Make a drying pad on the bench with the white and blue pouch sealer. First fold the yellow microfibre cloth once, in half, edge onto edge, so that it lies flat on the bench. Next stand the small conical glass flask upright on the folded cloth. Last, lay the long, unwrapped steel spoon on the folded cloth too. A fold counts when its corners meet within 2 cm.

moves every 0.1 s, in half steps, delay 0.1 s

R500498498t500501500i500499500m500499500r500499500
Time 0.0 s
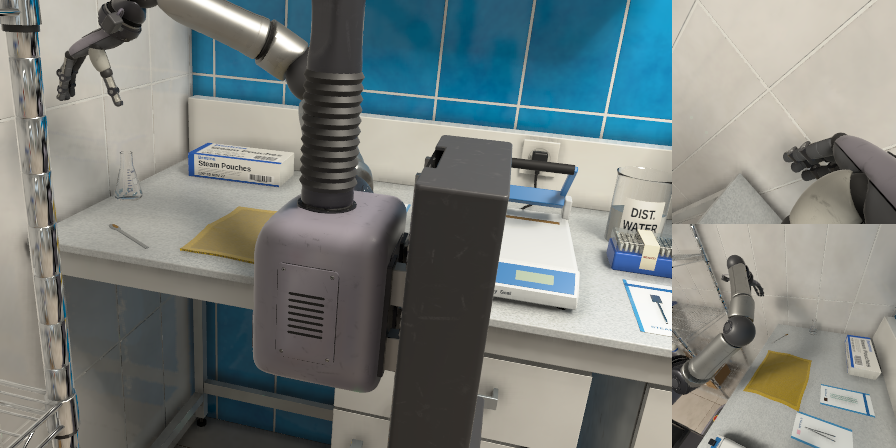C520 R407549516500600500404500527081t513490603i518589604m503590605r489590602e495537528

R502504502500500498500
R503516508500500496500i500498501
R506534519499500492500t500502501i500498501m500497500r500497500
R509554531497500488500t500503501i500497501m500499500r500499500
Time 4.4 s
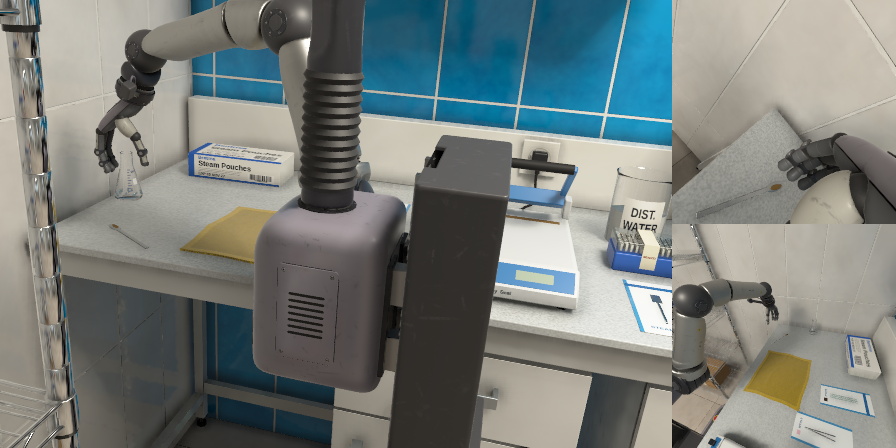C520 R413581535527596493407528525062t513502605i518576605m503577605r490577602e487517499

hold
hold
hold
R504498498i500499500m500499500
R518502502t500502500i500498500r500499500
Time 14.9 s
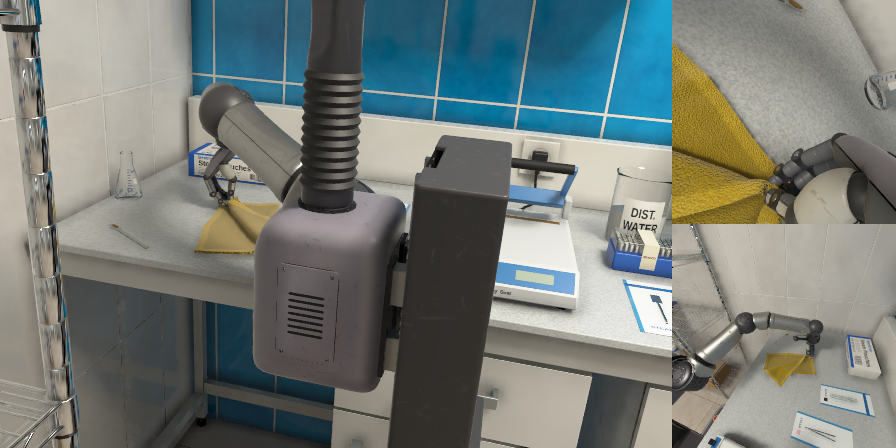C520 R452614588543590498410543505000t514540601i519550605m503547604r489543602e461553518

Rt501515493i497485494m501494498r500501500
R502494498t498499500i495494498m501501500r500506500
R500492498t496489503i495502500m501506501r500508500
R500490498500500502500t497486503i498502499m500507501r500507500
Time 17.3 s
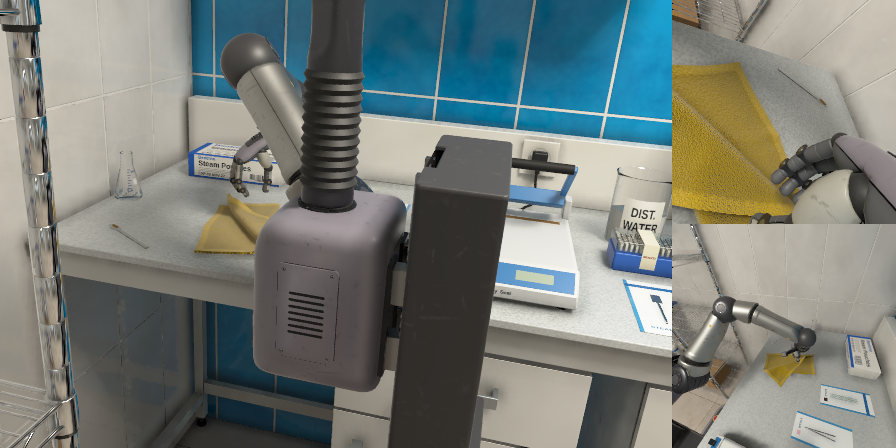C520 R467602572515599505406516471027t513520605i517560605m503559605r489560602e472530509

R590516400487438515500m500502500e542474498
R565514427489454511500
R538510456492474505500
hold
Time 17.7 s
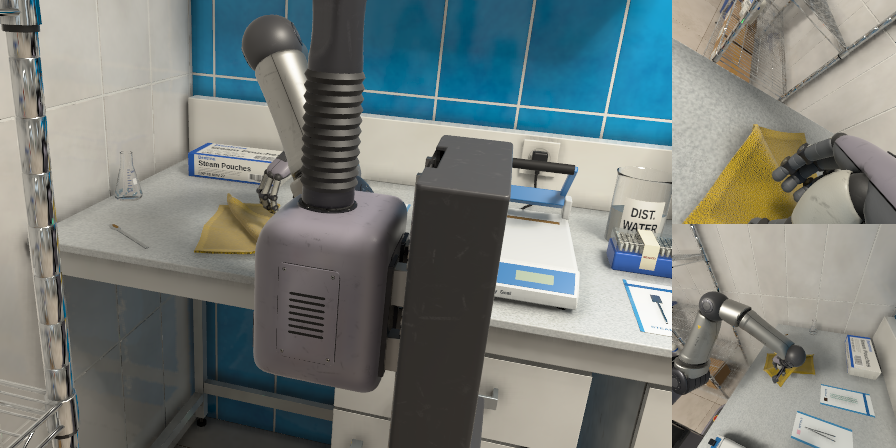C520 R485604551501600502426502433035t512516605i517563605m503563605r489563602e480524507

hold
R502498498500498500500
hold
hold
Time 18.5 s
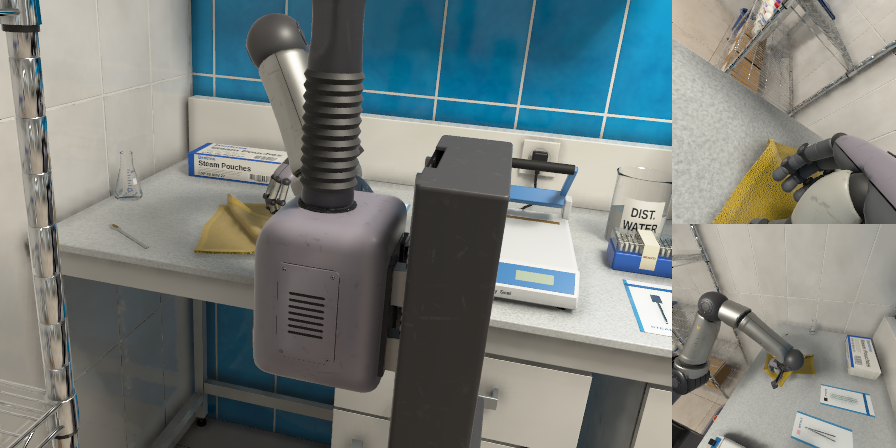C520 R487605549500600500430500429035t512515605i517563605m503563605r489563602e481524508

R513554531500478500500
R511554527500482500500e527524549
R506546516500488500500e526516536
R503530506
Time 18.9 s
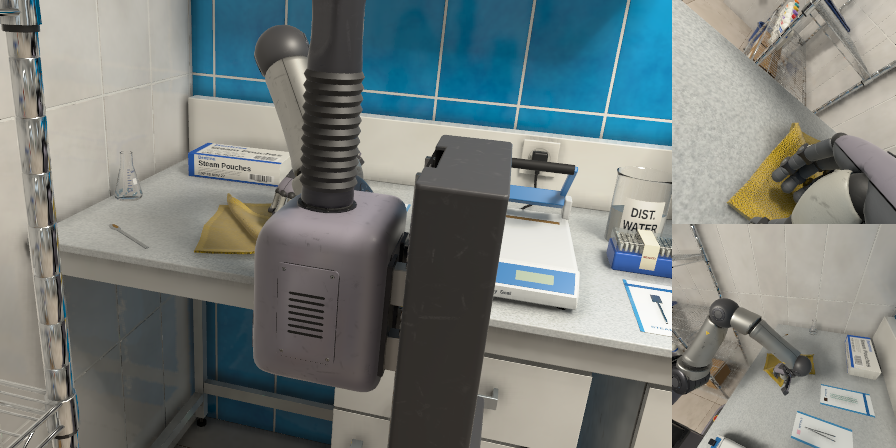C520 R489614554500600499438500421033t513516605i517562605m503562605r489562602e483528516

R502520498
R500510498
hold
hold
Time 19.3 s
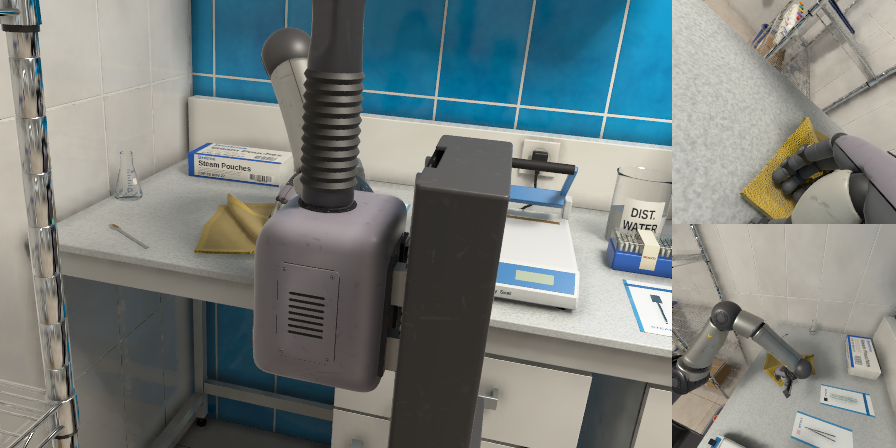C520 R489617554500600499439500420033t513516605i517562605m503562605r489562602e485529518

Rt500503500i500498501m500497501r500497500
R500502498t501509498i500497500m500499500r500495500
R498502496t500504499i500498500m500498500r500497500
R497504494t500505499i500496499r500495500
R495504492t501518495i500488497m500494499
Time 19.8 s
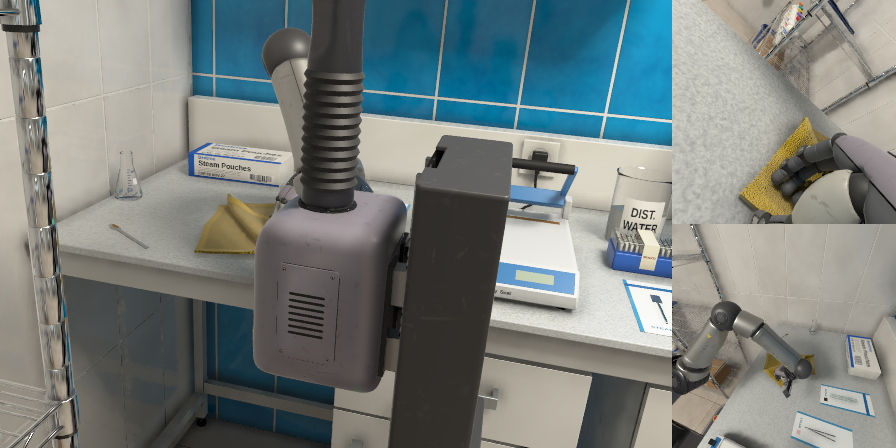C520 R489617554500600499439499420025t513522604i517560605m503560605r489558602e486529518

R495502492t504532486i500480494m500490497
R495502492t505535481i500478492m500488497r500498500
R495502492t504525485i499482493m500490497r500496500
R495502492i498481492r500496500
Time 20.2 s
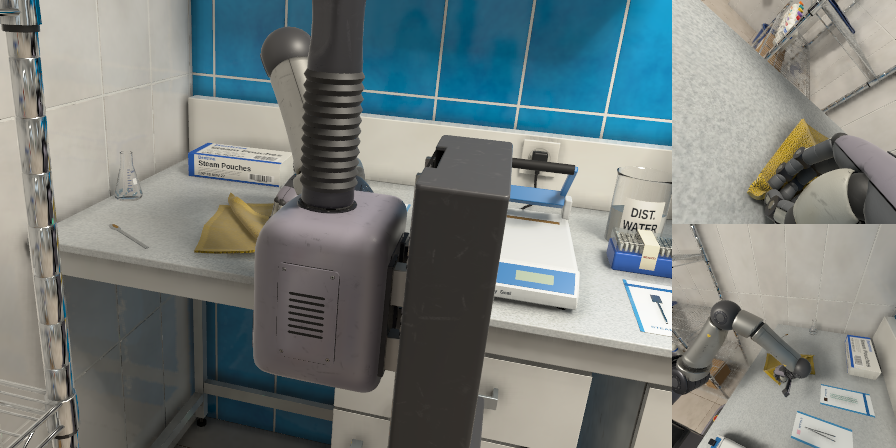C520 R488617553500600500439500420000t515539599i519551603m503552603r489554602e485529518

R495502492t503523485i498480491m501492497r500496500
R495504494t505524484i501478490m501491497r500496500
R495504494m501491497
R495504492t505525484i501477490m501490497r500497500
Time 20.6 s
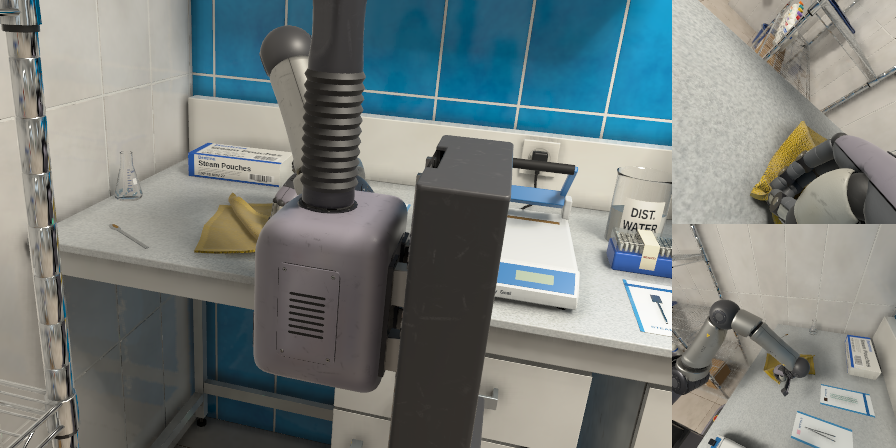C520 R488617553500600500439500420000t513540599i515551604m503550603r489549602e485529517

Rt505525483
Rt505526482i499477489m500489496r500498500
R500504496t504527481i499477488m500489495r500498500
Rt504528481r500498500
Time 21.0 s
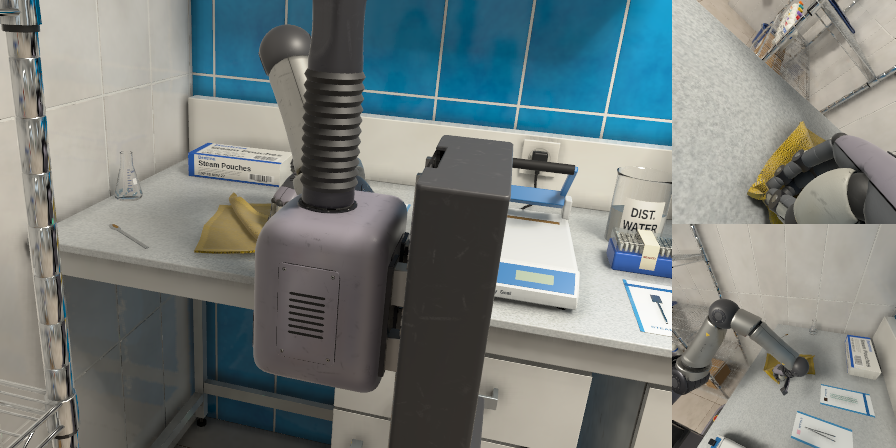C520 R487617552500600500439500420000t514540600i518549605m503548604r489546602e485528517

Ri499476488m501489495r500498500
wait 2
R496492496502500498500
R493482493506502497500t505529480r500499500
R480460486511510493500i499475487
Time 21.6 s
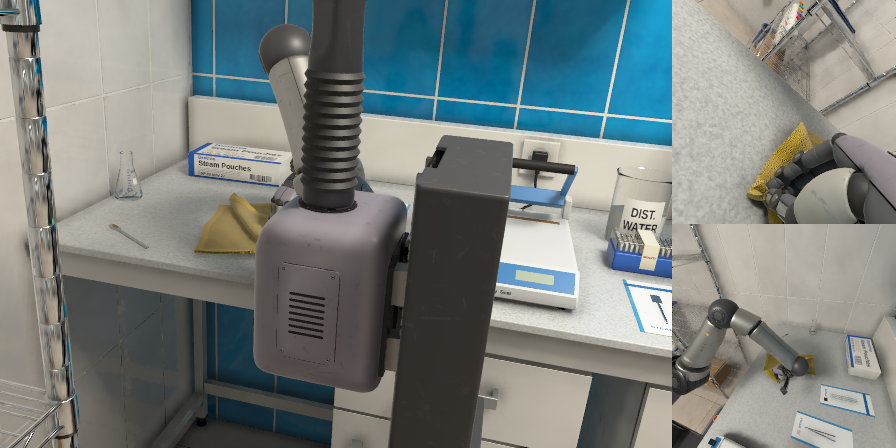C520 R487616552501600500439500420000t514540600i517549605m504548604r489544602e485528516

R466436477515520488500m500488494
R446420465516536484500e455460394
R431416457518548482500t504529479r500499500e443468375
R421426452518558480500e436484366
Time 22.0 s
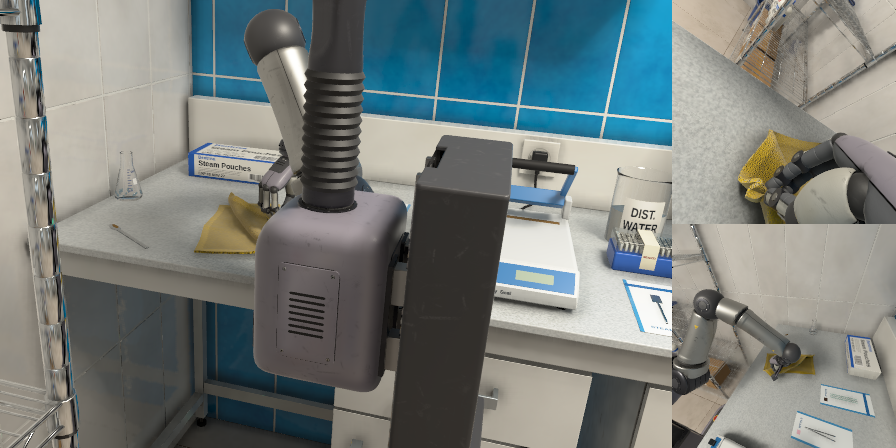C520 R481606548508599508430511430000t514540601i518549605m506548605r489543602e480522505

R417438452516560480500i498475487e436500370
R429456459513550485500e447512395
R447470469507536489500
R470484483503520494500t505530479
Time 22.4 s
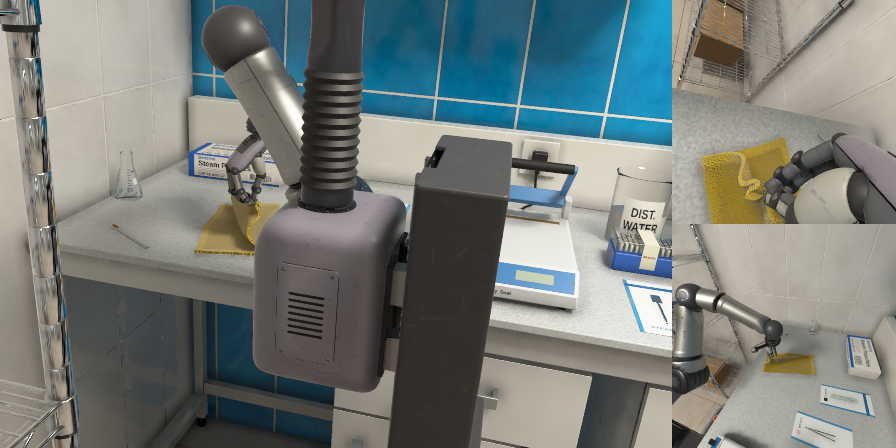C520 R468596541523597512413526457000t514540601i518548605m506548605r489542602e469521483

Rm498488494
R498498496
Rt504525482i498478488m500487494r500499500
hold
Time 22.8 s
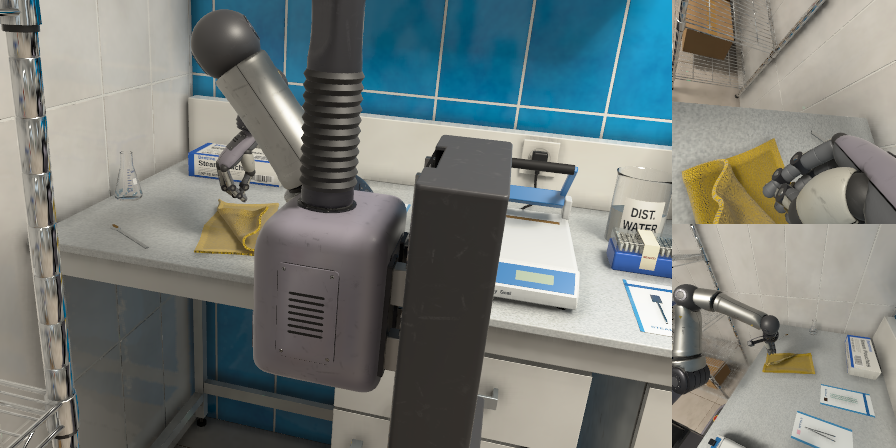C520 R466595540525596511411528463000t512550596i518541603m502541602r489542602e466522478

Rt506518487
Ri498484491
Rr500501500
Rt505518486
Rt505517487i498486492
Rt503511493i499490494m499496498
R502500498500498500500t502507496i499492495m499498498
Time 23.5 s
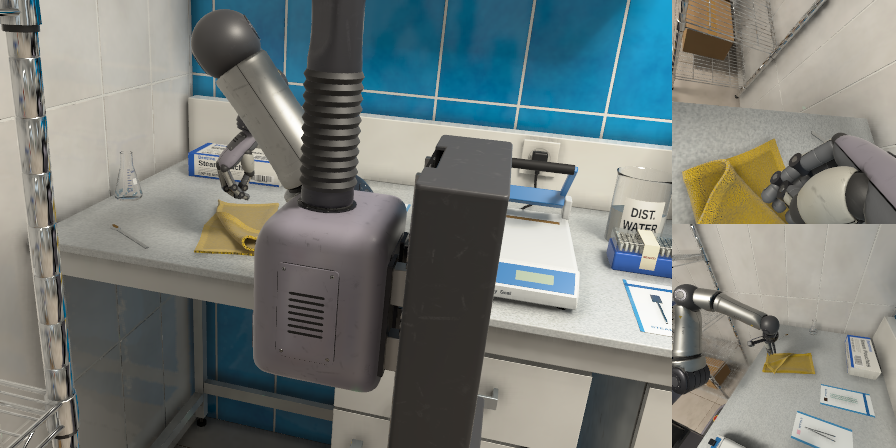C520 R466595540525596511411527463000t513551596i518539602m504541603r489542602e466522478

R502504500498494502500t500494504i501501499m499502500r500503500
R506510503497486506500t500480509i502510502m500508502r500507500
R509516507495478509500t500477510i503512502m500508503r500506500
R513520509495474511500t499474509i502513502m499511503r500507500
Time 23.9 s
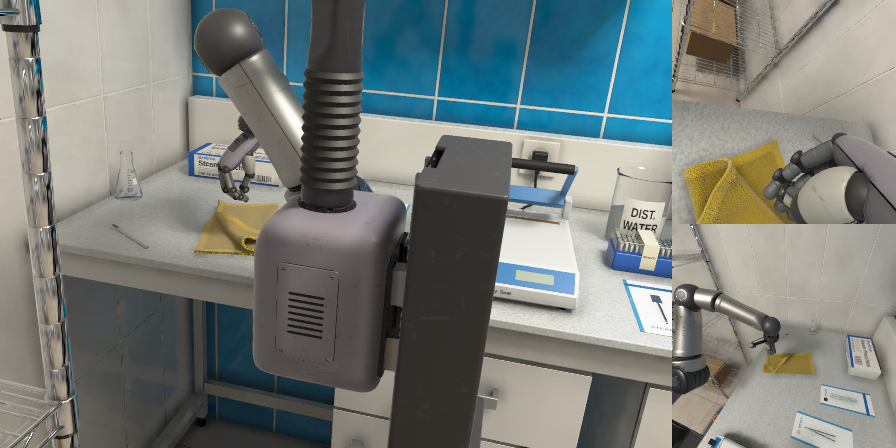C520 R466596540524597511412526460000t511550598i518542602m503543603r489545602e467522479

R513520511495472511500t498477507i503507502m499506502r500501500
R513522511493470511500t498473506i503512502m499511502r500506500
R513522511491470511500t499485503i501504502m500502501r500501500e515502553
R513522511491470511500t501489500i499507501m501507500r500507500
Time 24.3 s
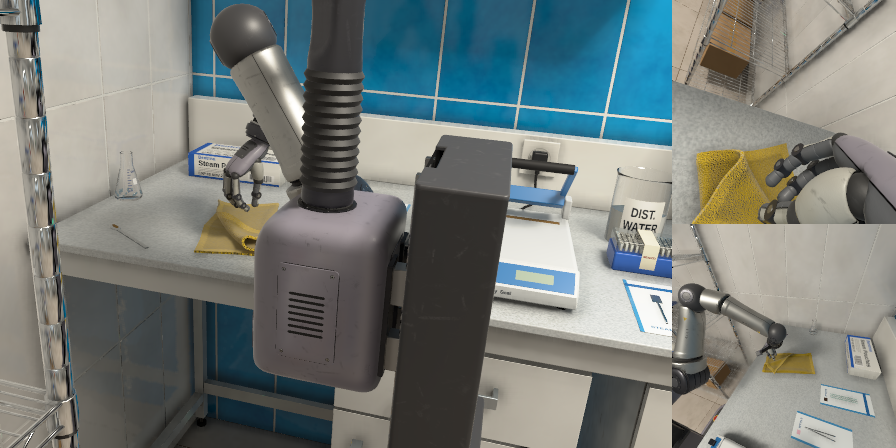C520 R468600543515598510420518443013t510527606i521554604m502553605r489552602e471520487

R513522511491470511500t501499500i498500501m501500500r500501500
R513522511491470511500t501493499i499506500m501507500r500507500
R513524511491470509500t501500499i498499500m501500500r500501500
R511530511491472507500t501493499i499505500m500507500r500507500
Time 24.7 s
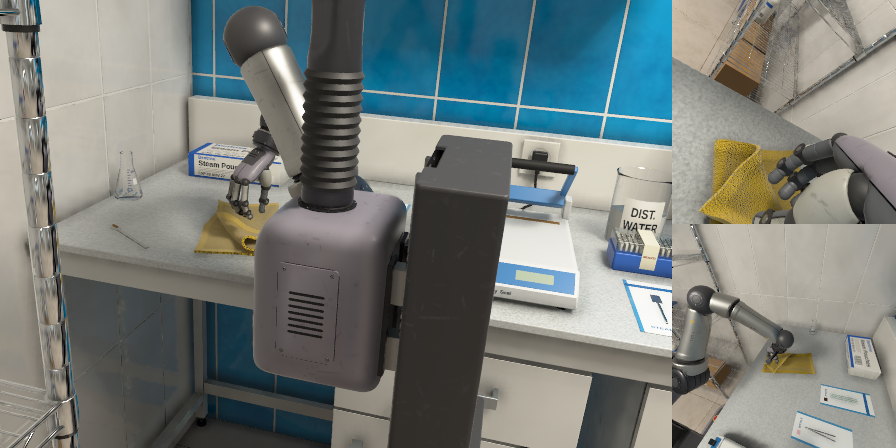C520 R470604545507600507430510429024t511521606i520558605m503557605r489557602e474521496

R509542509493476507500e505522552
R507546505494484505500t501496500e498524542
R504544502i499501501m500501500
R502532500t501500500
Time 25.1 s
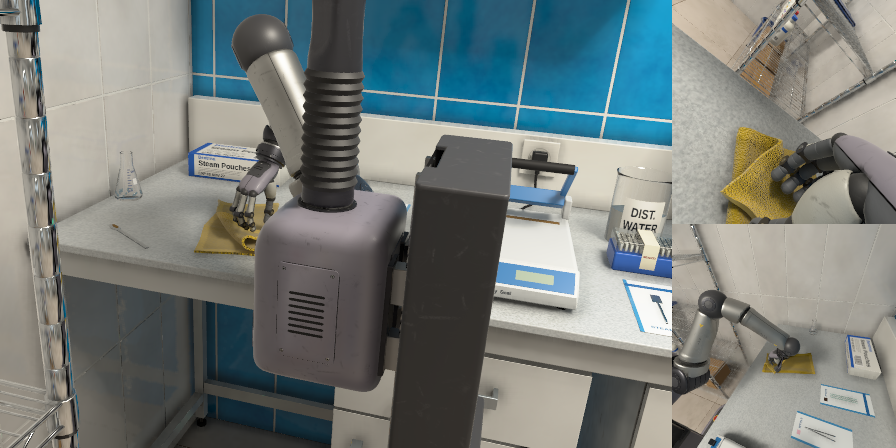C520 R472611546502600503440504420033t512516605i519562605m503562605r489562602e476524505

R500522498500498500500
hold
R500504498
Rm501500500
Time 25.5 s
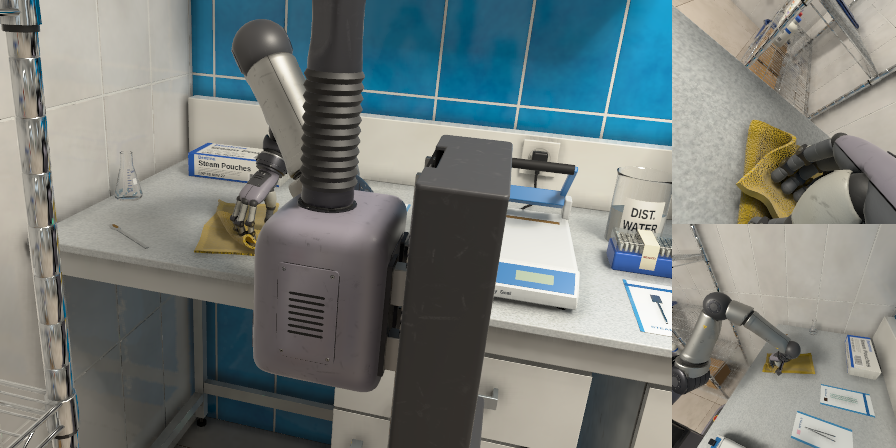C520 R472615546502600503441503419033t512517605i518562606m503562605r489563602e476526507

hold
Ri500500499
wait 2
R500500498
R500502498i499500500
hold
R500502498t500503500r500496500
R500502496t501513497i500496499m500497499r500494500
R497502494t502525493i500489498m500493498
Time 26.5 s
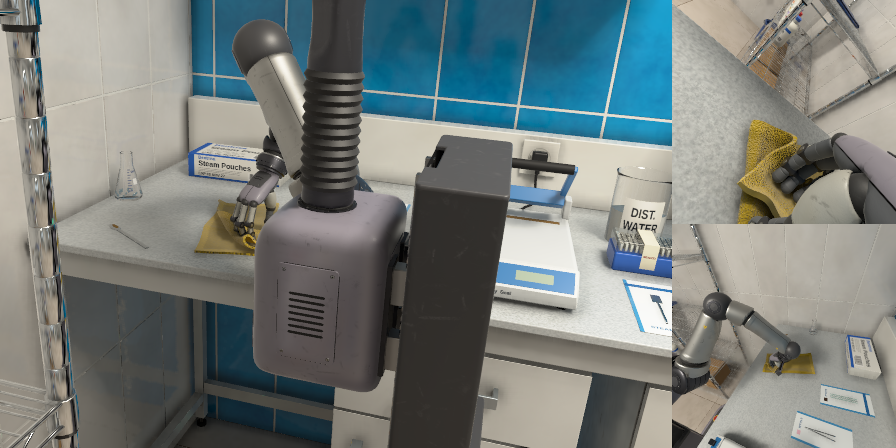C520 R472615546502600503441503419031t512518605i517562605m504561605r489561602e476526507

R495502494t504535484i500481495m500489497
R495500494t505533481i500479493m500488496r500497500
R495500492t503521487i500483494m500490497r500496500
R495500492t503519488i499482493m500492498r500496500
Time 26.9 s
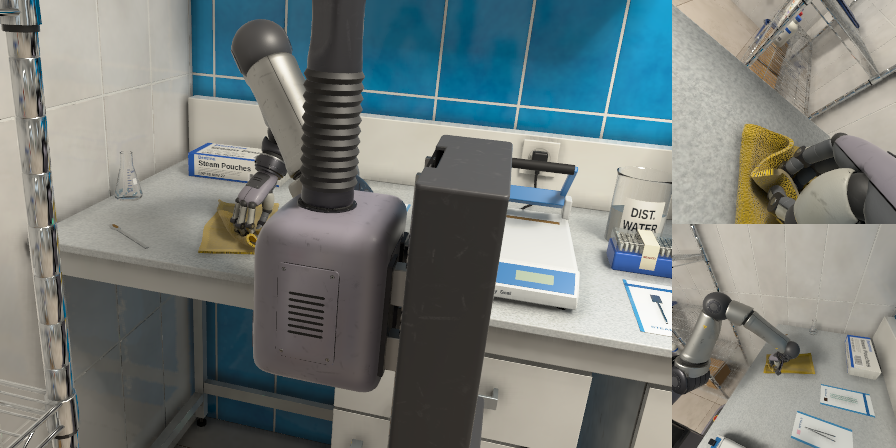C520 R471615546502600503441503419000t515542598i518553603m504552602r489556602e475526507

R495502492t503519488i498481492m500492498r500497500
R497502492t503520487i497480491m500491497r500497500
R497502492t504521487m501490497r500497500
R495502492t504521486i496481492r500497500
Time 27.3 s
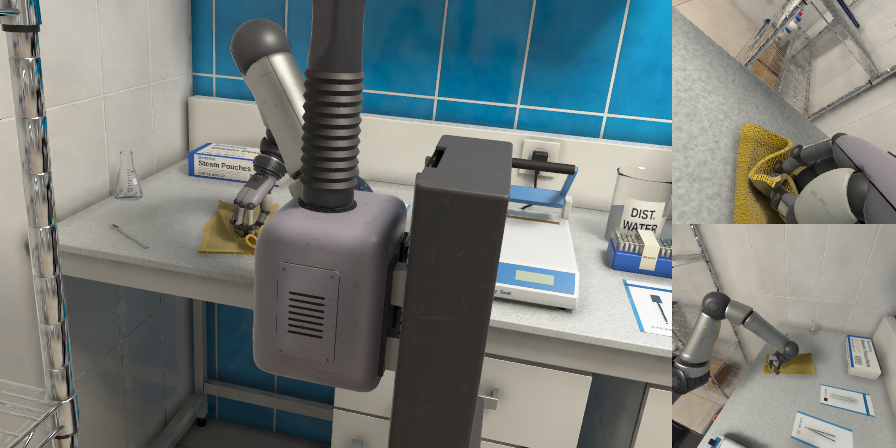C520 R470616545502600503441503419000t514543598i521549603m503550603r489550602e475526507

R495502492t504522485m501490496r500497500
R495502492t504523485i496480491m500489496r500497500
Rt506523484i500479490
Ri500478490m501488495
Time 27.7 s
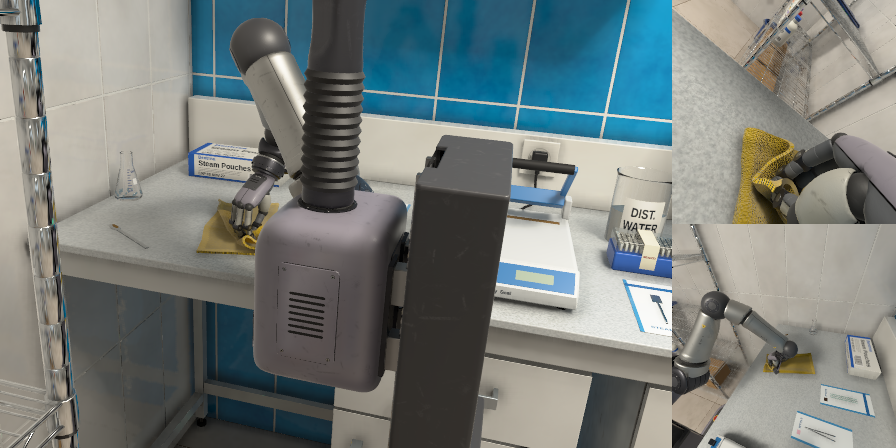C520 R470616544502600503441503419000t512544599i518550604m503550604r489547602e475526506

Rt506524483r500498500
hold
Ri499478489m501488495
hold
Rt506525482m500487494
R500498498
R500492498
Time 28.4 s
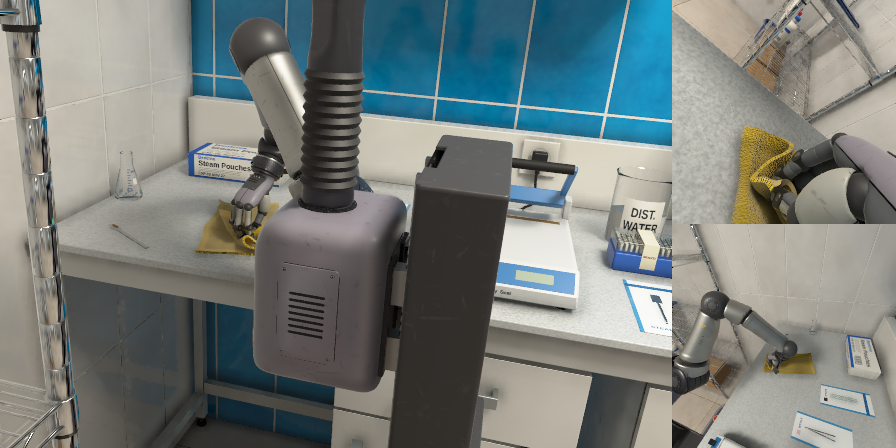C520 R470616543502600503441503419000t512543599i518549605m502549605r489545602e475526506

R498484498502502498500
R487462495507516493500r500499500
R475440489515538488500
R464428484520558482500e469476393
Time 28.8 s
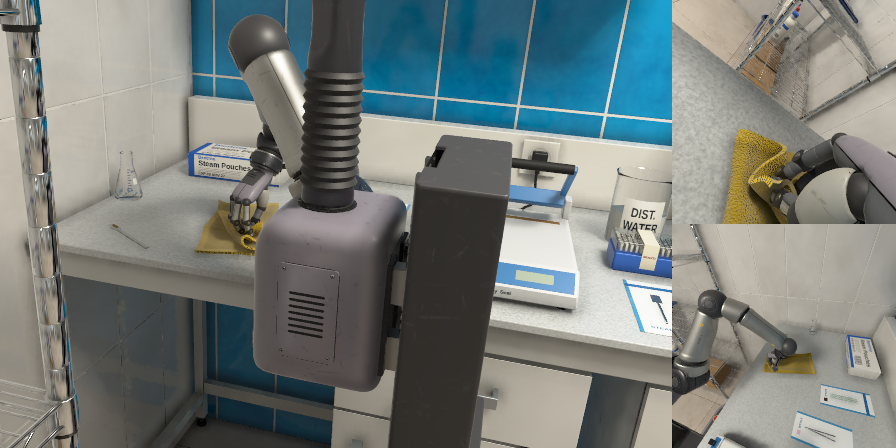C520 R469612544504600505437506422000t512543599i518549605m501548605r489544602e475524503

R458430480522570478500e456490380
R460446482518566478500
R467464487512554481500
R479480492507534487500
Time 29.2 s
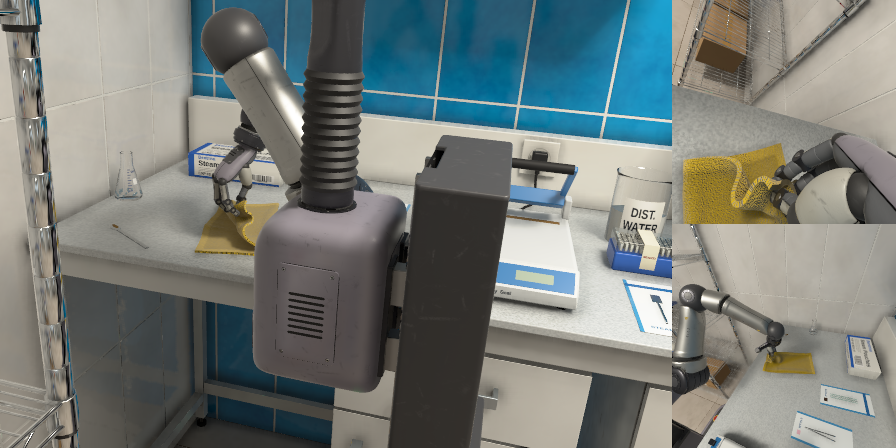C520 R462601541520597512415523452000t511543599i518549605m501548605r489544602e468522485

Rt507525482i499477489
hold
hold
R500498498t507526482i499477488
hold
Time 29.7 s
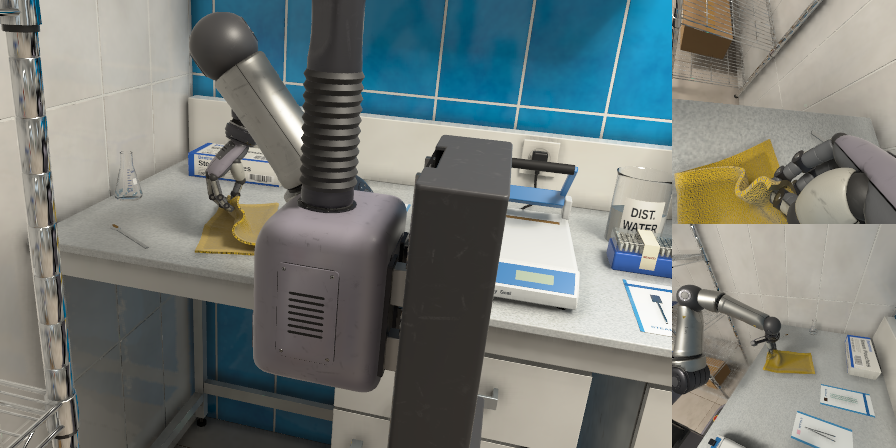C520 R461599541526596511412528462000t511543599i517549605m501548605r489544602e465523479

R498498496502502500500m503487494r500499500
R491502493502508498500t507526481
R479506488502516496500t507527481
R460514480503532492500i499476488
R449526477503546490500e470524459
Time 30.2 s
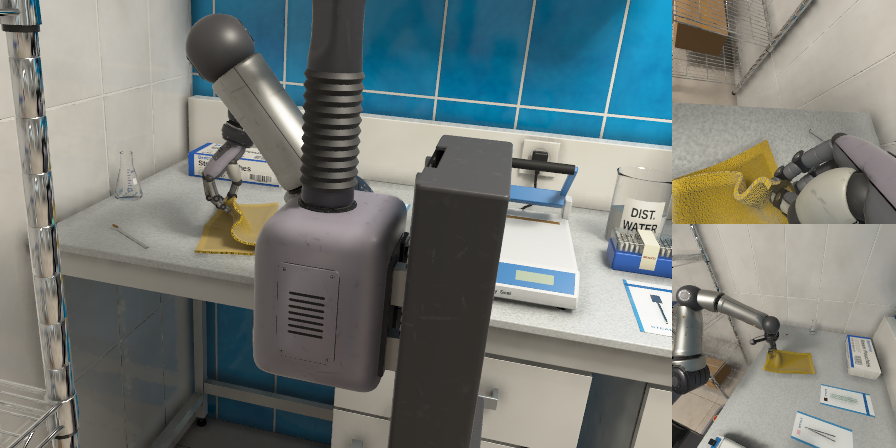C520 R459600540528596510410529468000t511544600i517549605m500548605r489543602e464524478

R454542479503556492500r500499500e481516470
R466556483502556496500m504486493e495504490
R477556488502542498500e507494507
R481548490500524500500t508527480e510492515
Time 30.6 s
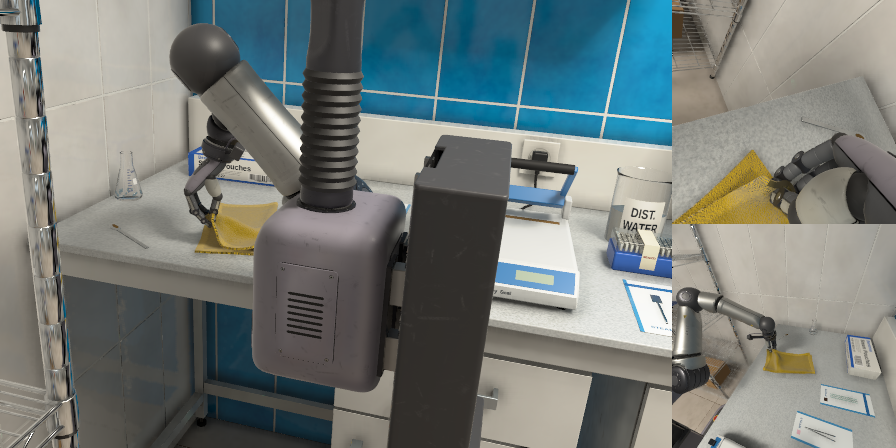C520 R451608536534594501406534496000t511544600i517549605m500548605r489542602e461527473

R485532491e512492515
R487520493i499476487e509492513
hold
hold
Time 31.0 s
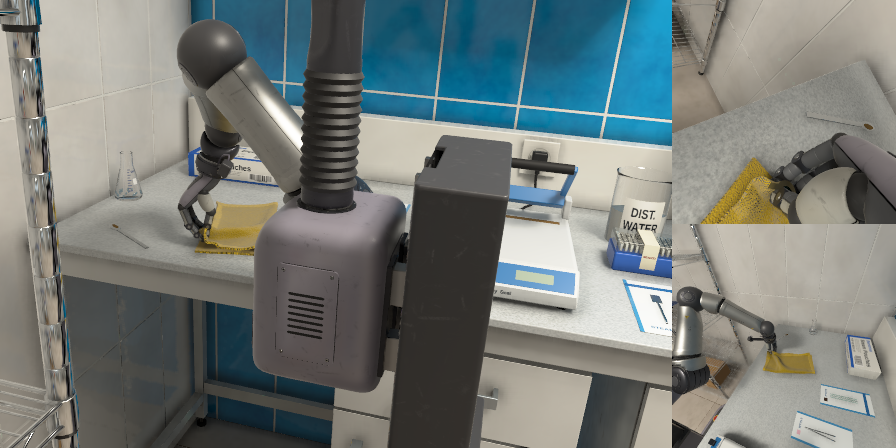C520 R449613535534594499406534503000t511544600i518549605m500548605r489542602e462525475

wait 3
Rt506523485i499479490m504488494
Rt504508497i499488496m504493497r500503500
R500496498t502490503i500498499m503499499r500507500
Rt501487504i500499500m502500499r500506500
